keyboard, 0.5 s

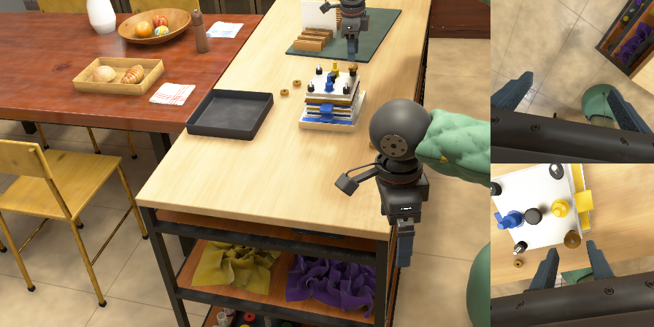R 224 745 1465, 0 100 0, 32 0 95, 42. L 165 666 648, 0 100 0, 0 0 100, 110. Base. Camera 927, -8 60 80, 99 13 0

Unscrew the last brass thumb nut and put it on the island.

R> f29
